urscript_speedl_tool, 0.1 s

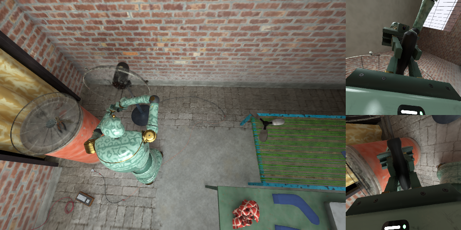R -618 1381 689, -61 79 7, 79 61 -2, 28. L -606 1368 715, 76 -65 -7, 65 76 -2, 26. Base. Camera 2359, -4 91 40, 100 4 0

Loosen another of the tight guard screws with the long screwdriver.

speedl(in_tool([0.004, -0.003, -0.001, 0.00, 0.00, 0.00]), a=5) # right
rq_move(254) # right
speedl(in_tool([0.000, 0.000, 0.000, 0.00, 0.00, 0.00]), a=5) # left
rq_move(254) # left
set_base([0.000, 0.000, 0.00])
